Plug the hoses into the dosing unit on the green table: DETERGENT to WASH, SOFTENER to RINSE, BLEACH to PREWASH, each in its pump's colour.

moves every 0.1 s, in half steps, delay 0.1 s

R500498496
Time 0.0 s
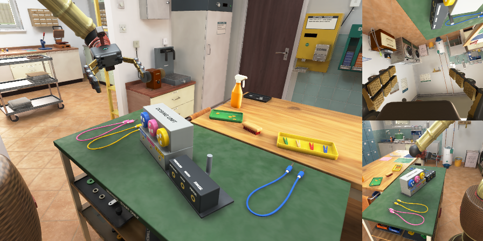C525 R456541410552537423585487551132e374451393

B500498500
B502491500
B503482500
R506498494 B505472500
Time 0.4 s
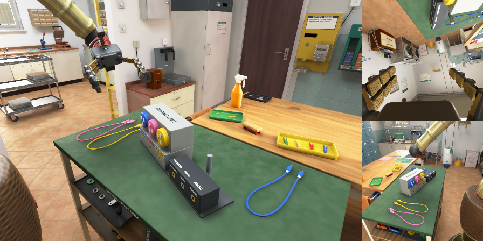C525 R458541408552537423585487551132e377451391

B507463500
B508455500
B509447499
B510441499
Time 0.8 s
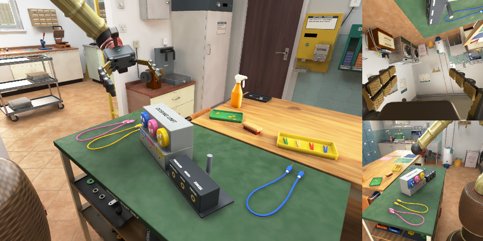C525 R474541399552537423585487551132e392451382

B512435499
B513431500
B513428500
B513427500
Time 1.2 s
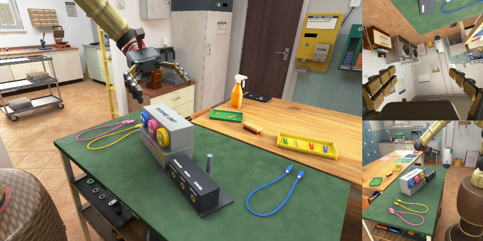C525 R498541384552537423585487551132e416451368

B513426499
B513426499
B513428499
B512432500
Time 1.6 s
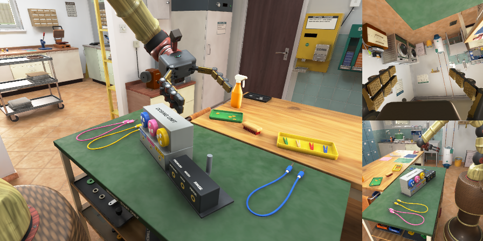C525 R524541368551537423585487551132e442451352

B511437500
B510442500
B510449499
B508456499
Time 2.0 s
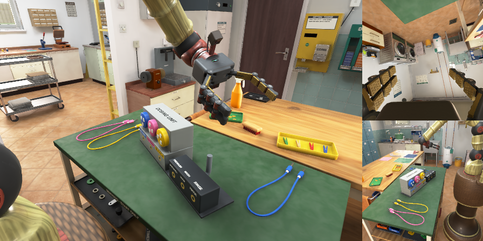C525 R545541355551537423585487550132e462451339

B506465500
B504474500
B503484500
B502493500
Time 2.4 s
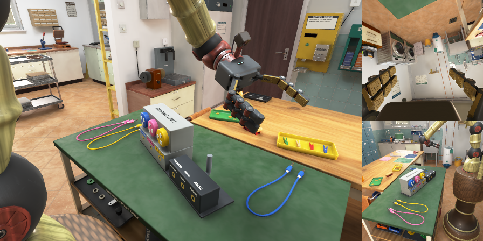C525 R555541349551537423585487550132e472451333

hold
hold
hold
hold
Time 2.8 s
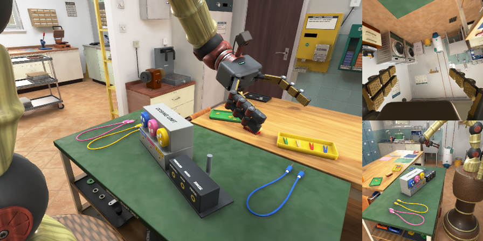C525 R555541350551537423585487550132e473451333

hold
R513502511510506501460
R527506530521514499460
R544512551532524499460
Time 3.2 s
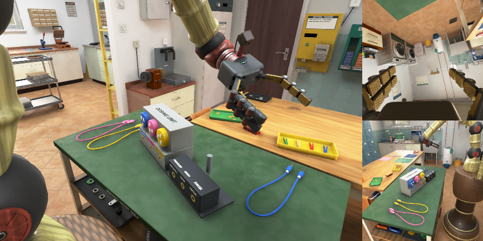C525 R557542352548542423588484546132e475452335

R555516561541530499500
R560520565546532498500
R557520564546530496460
R554520563546530496460
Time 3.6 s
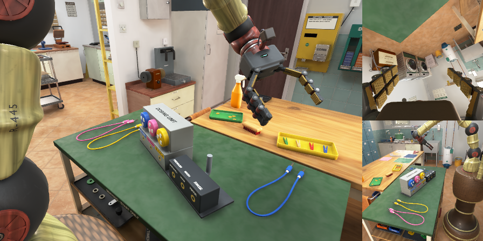C525 R568547366531563429595474519117e485457341

R554520563546532496460
R557522564546534496460
R557528564545534494460
R555528565545532494460
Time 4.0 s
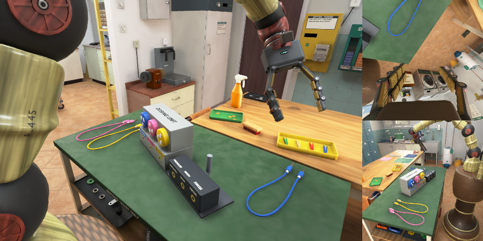C525 R579552380518582445595470487081e496464344

R554528563545532494460
R552526564545534494460
R551530563544536495465
R552532564544534495500
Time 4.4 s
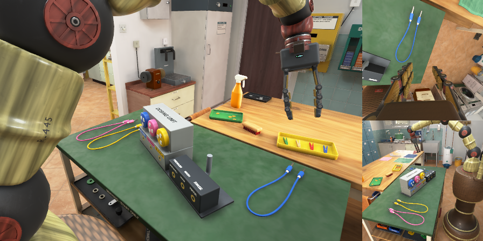C525 R590559393510594468587476456044e505470346

R551534563544534495500
R551534563545536494500
R549532559545536497500
R543530553540530497500
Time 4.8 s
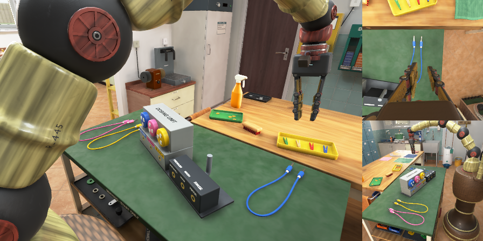C525 R600567406508600494572490431027e513476345

R538526545530524496500
R527520533519514496500
R517512525
R505504513
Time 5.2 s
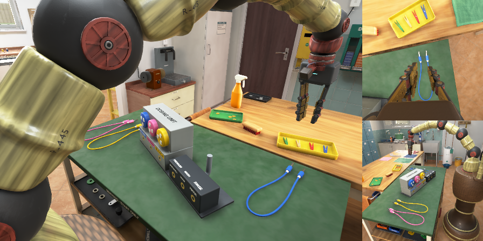C525 R607571414509599507563500423027e517481346

hold
hold
R496496498
hold
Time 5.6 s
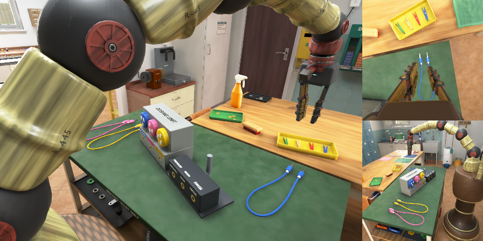C525 R607572415510599508564500423027e517482346

hold
hold
R496494498
hold
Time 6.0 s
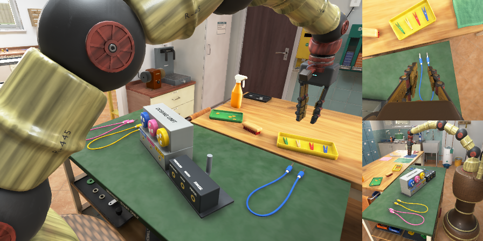C525 R607572415510599508564500423027e517482346

hold
hold
hold
hold
R496502498e510522508
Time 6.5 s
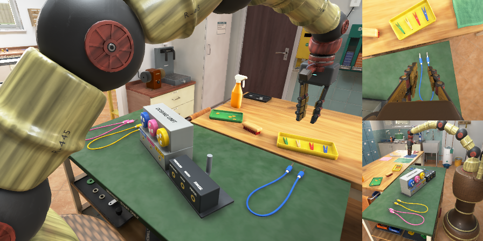C525 R607572415510599508564500423027e517481346

R496514498e510534508
R496530498e510550508
R497542499e510560508
R497552499e511566510
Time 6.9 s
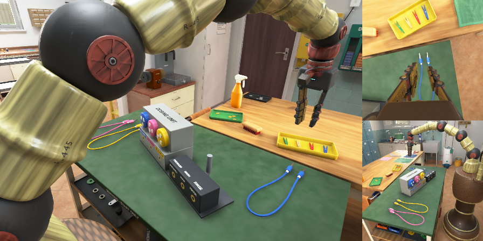C525 R607578415510599508564500423027e517487346

R497554499e510566508
R499550498e510564508
R498540497e510560508
R496538498e509558507
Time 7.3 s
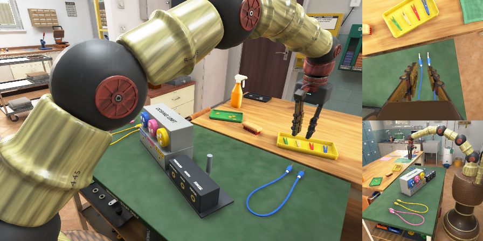C525 R607589415510599508564500423027e518497346

R496542498e510560508
R497540499e510560508
R497540499e510560508
R497540499e509560507
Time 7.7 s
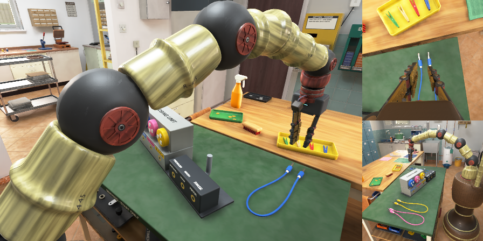C525 R607597415510599508564500423027e517506346

R496544498e510562508
R499540498e509560507
R499538498e509558507
R497528499e509554507
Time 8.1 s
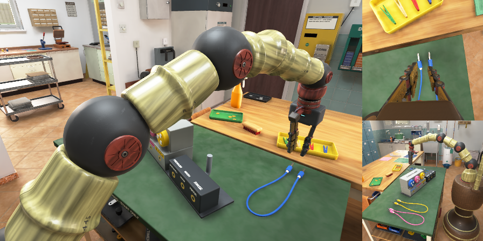C525 R607607415510599508564500423027e518515346

R497516499e509544507
R497502499
hold
hold
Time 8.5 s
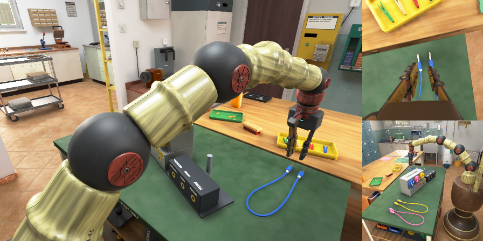C525 R607609415510599508564500423027e517519346

hold
hold
R486514497500494500500
R477530493500486500500
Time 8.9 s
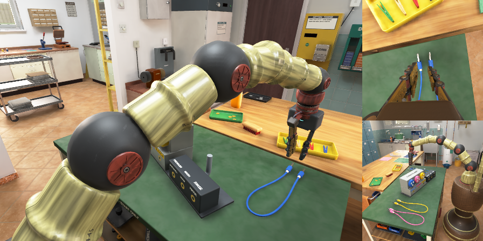C525 R607610415510599508565500424027e517519346

R472544491501480502500
R477544493501480502500
R485540495500486500500
R493528500
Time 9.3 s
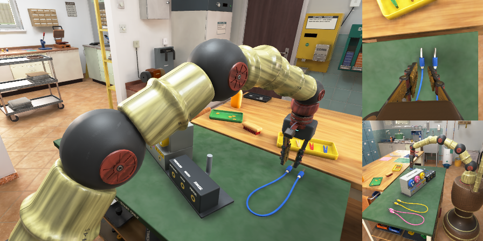C525 R602619413508599509574501432027e516518345

R496514500
hold
hold
hold
hold
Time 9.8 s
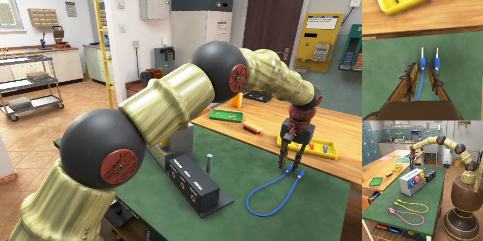C525 R602621414508599509574500433027e516519346

hold
R498500497
R497506495500502500500
R497508495
R496508498
R497508499
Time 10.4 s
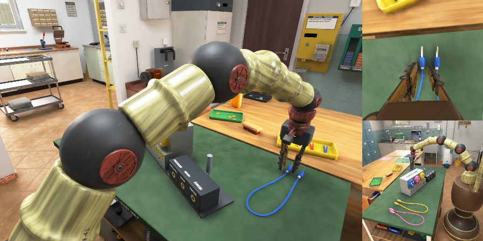C525 R602623413508599509573500432027e516519346

R497510499
R499510498
R499510498
R499508498
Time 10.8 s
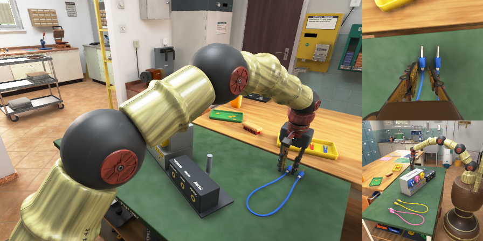C525 R602625413508599509573500432027e517520346

R497508499
R497508499
R496510498
R499496498
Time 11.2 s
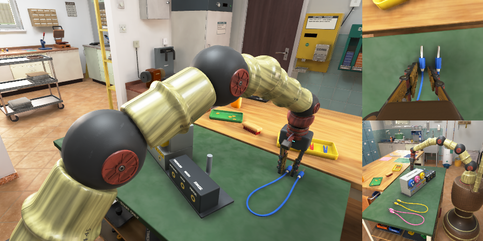C525 R602627413508599509573500432027e517521346

hold
hold
R496496498
hold
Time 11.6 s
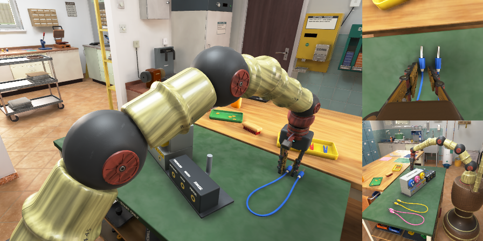C525 R602627413508599509573501432027e517521346

hold
R499494503500500500472
R503490505
hold
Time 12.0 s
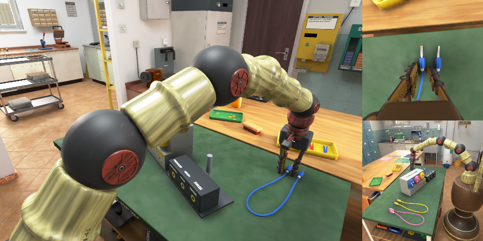C525 R602627413508599509573500432027e517521346

hold
hold
R497496499
hold
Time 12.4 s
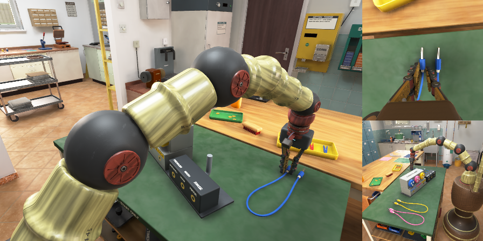C525 R603626414508599509573500432015e518521346

hold
hold
R499496498500500500510
R499496498500500500506
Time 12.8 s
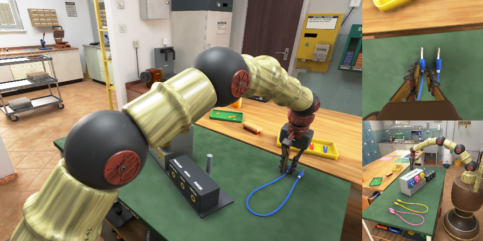C525 R602626414508599509573500432014e518522347

hold
hold
hold
hold
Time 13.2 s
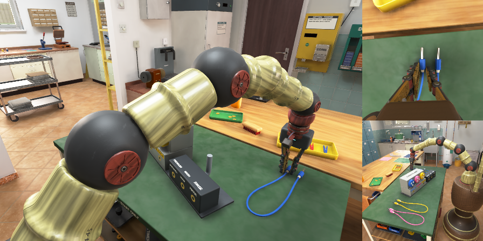C525 R603626414508599509573500432020e518522347

R497498499
R498502501
R501504502
hold
hold
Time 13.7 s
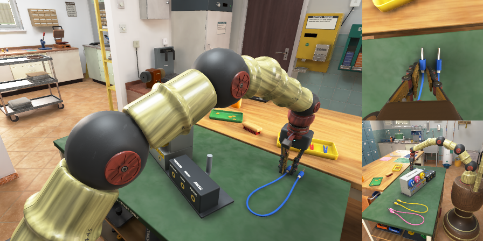C525 R603627414507599509573501432020e518523347

hold
R498498501502500499480
hold
hold
hold
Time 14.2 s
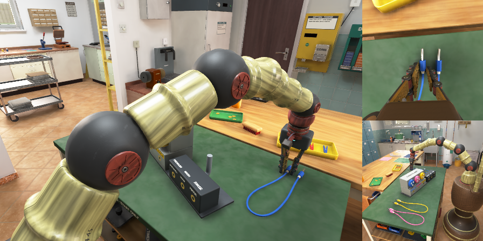C525 R603627415508599510573501432019e518523347

R499498498
hold
hold
hold
